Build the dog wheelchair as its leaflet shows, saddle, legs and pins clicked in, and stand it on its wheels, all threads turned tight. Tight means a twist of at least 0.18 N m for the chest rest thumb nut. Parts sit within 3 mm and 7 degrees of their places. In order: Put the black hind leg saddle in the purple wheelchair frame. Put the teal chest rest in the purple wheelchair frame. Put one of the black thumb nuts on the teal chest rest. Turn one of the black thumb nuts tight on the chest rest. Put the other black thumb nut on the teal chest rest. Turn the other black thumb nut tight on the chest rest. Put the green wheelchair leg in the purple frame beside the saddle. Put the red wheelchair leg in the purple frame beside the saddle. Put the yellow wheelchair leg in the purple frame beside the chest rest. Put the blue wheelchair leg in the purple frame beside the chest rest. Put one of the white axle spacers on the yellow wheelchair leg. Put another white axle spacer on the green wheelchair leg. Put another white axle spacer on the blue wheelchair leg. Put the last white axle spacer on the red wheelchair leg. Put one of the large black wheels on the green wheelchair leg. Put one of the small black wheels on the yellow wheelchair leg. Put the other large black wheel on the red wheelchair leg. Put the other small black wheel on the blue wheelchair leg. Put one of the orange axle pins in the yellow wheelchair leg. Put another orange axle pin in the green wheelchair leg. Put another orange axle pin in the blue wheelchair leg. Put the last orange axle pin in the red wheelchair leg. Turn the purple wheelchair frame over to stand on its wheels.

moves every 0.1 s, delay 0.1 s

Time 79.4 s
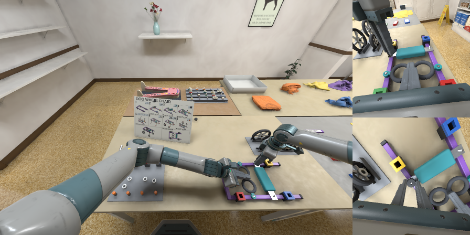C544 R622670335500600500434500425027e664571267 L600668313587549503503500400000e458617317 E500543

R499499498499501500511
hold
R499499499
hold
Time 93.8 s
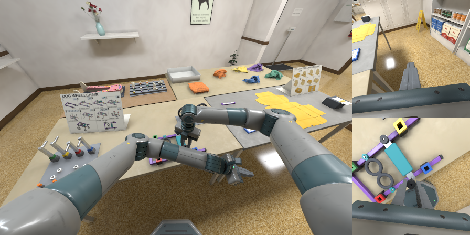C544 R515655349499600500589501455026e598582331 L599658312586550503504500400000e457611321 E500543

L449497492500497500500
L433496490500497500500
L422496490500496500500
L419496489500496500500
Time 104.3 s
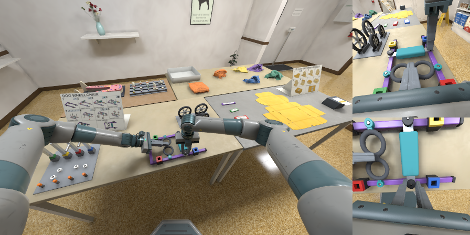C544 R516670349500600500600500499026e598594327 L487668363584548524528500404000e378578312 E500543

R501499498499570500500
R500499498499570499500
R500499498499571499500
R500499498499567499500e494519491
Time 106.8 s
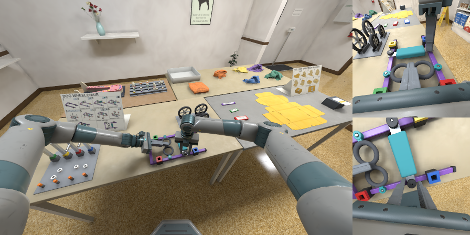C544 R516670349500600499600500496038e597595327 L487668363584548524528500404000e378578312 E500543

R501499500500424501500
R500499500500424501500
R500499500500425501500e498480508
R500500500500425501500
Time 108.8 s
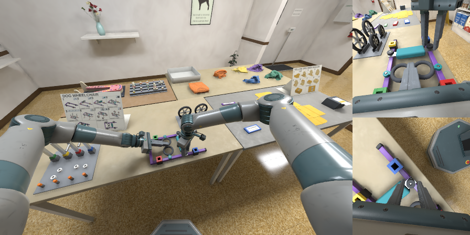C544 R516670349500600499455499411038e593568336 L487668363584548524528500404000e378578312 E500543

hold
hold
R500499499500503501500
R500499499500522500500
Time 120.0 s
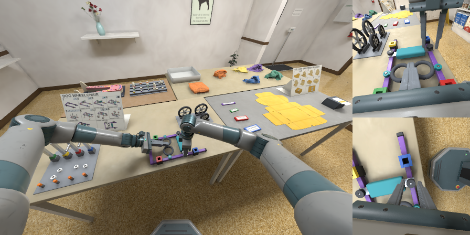C544 R516670349500600500492500400038e596608321 L487668363584548524528500404000e378578312 E500543

R500500500499498500500
R500500500500479500500
R500499500500456500500
R500499500500438500500
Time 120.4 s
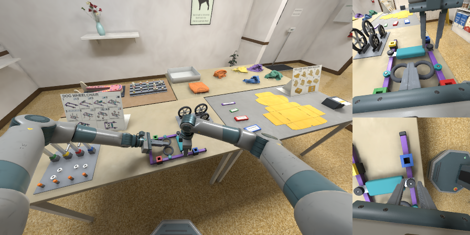C544 R516670349500600499504499400038e596608321 L487668363584548524528500404000e378578313 E500543

R500499499500430501500
R501499500500428501500e503476512
R501500499500428501500
R501499499500428501500
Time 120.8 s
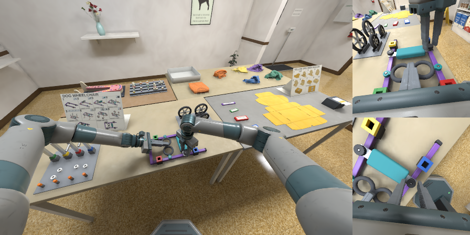C544 R516670349500600499575500434038e597601325 L487668363584548524528500404000e378578313 E500543

R500499499500428501500
R500499499500428501500
R501500499500428500500
R501500500500428500500e499480508
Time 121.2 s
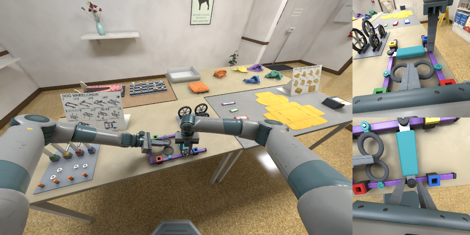C544 R516670349500600499599500512038e598594328 L487668363584548524528500404000e378578312 E500543

R501499500500428501500
R500499500500428501500
R500499500500428501500
R500499499500428501500
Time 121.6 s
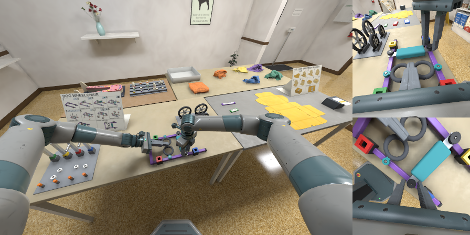C544 R516670349500600499557500582038e597587330 L487668363584548524528500404000e378578312 E500543

R500499499500428500500
R500499499500428500500e496482507
R501499499500428500500
R501500500500428501500
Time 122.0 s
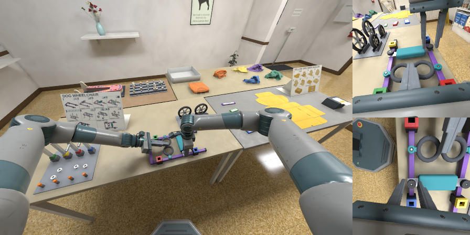C544 R516670349500600500476500597038e597582332 L487668363584548524528500404000e378578312 E500543

R501500500499428501500
R500499500500428501500
R500499499500428500500
R501499499500427500500
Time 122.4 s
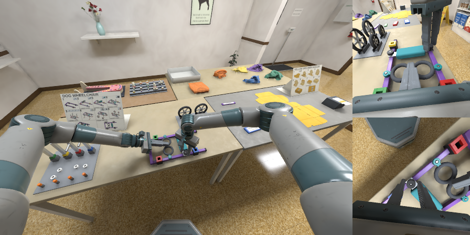C544 R516670349499600499411500546038e596577334 L487668363584548524528500404000e378578312 E500543

R501499499500428500500e494484505
R501500499500428500500
R501499500500428501500
R500500499500428501500
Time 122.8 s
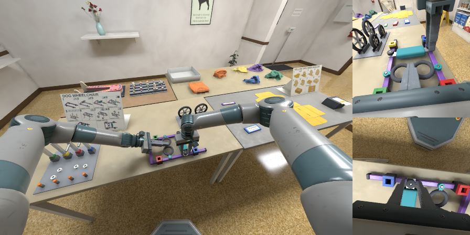C544 R516670349500600499411500455038e594571336 L487668363584548524528500404000e378578312 E500543

R500499500500430500500
R500499499500449500500
R501500500500472500462
R501499500500490500500
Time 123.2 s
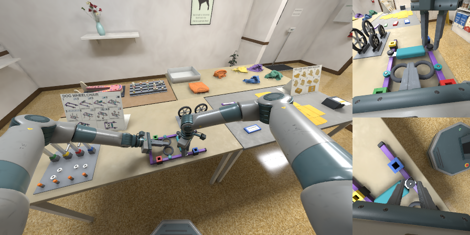C544 R516670349500600499454499411038e593568336 L487668363584548524528500404000e378578312 E500543

hold
hold
R500499499500503500500
R500499499500521500500
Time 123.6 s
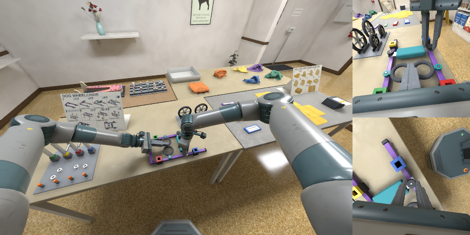C544 R516670349500600499458499409027e592568336 L487668363584548524528500404000e378578312 E500543

R500499499500544500500
R500499499500562500500e502509498
R500499499500570500500
R500499499500572500500
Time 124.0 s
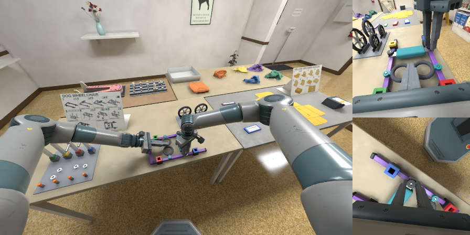C544 R516670349500600499420499440027e593570336 L487668363584548524528500404000e378578312 E500543

R500499499500572499500
R500499499500572499500
R500499499500572499500
R500499499500572500500
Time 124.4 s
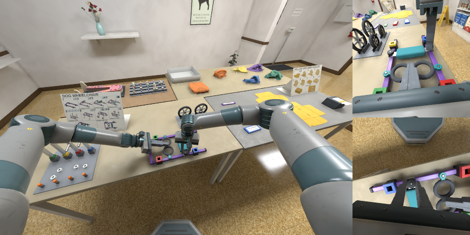C544 R516670349500600500402500521027e595574335 L487668363584548524528500404000e378578312 E500543

R500499499500572500500e503513496
R500499499499572500500
R500499499499572500500
R500499499499572500500
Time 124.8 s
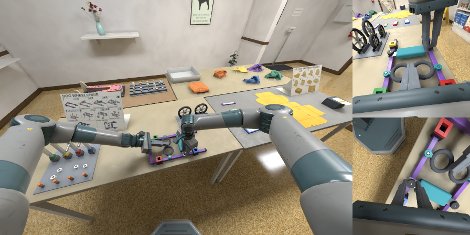C544 R516670349500600500450500587027e596579333 L487668363584548524528500404000e378578312 E500543

R500499499499572500500
R500499499499572499500
R500499499499572499500e499514496
R500499499499572500500
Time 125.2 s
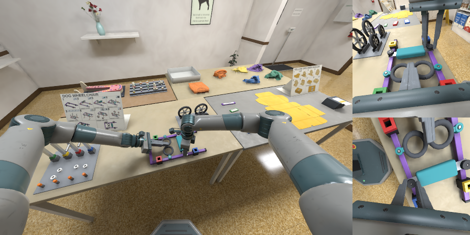C544 R516670349500600500532500595027e597584331 L487668363584548524528500404000e378578312 E500543

R500499499500572500500
R500499499500572500500
R500499499500572500500
R500499499500572499500
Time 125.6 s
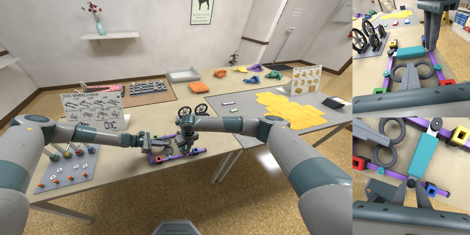C544 R516670349500600499596501529027e598591329 L487668363584548524528500404000e378578312 E500543

R500499499500572499500
R500499499500572499500
R500499499500572499500e497518493
R500499499500572499500
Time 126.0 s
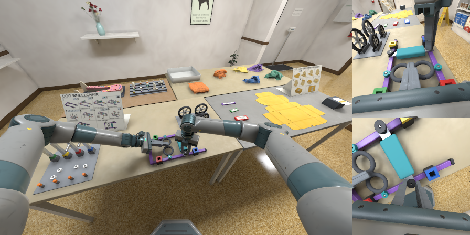C544 R516670349500600499590500457027e598597326 L487668363584548524528500404000e378578312 E500543

R500499499500572499500
R500499499499572499500
R500499499499570500500
R500499499499551500500
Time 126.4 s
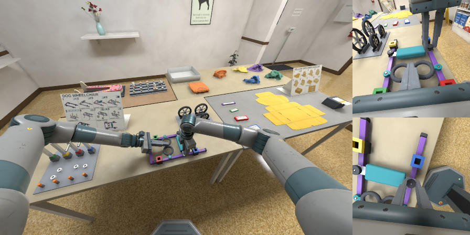C544 R516670349500600500528500404027e597603323 L487668363584548524528500404000e378578312 E500543

R500499499499529500500
hold
hold
hold
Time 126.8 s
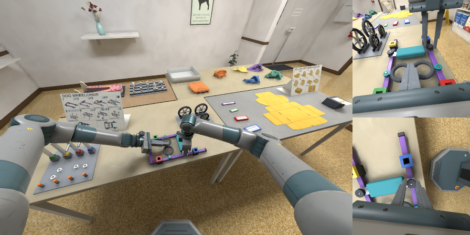C544 R516670349500600500493500400027e596608321 L487668363584548524528500404000e378578312 E500543

hold
R500499499500500500511
hold
hold
hold
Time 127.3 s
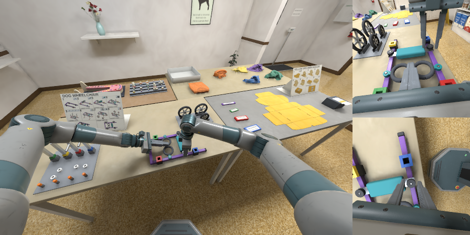C544 R516670349500600500493500400038e596608321 L487668363584548524528500404000e378578313 E500543

R501500500499489500500
R501500500499467500500e502486507
R501499500500446500500
R500499499500433501500
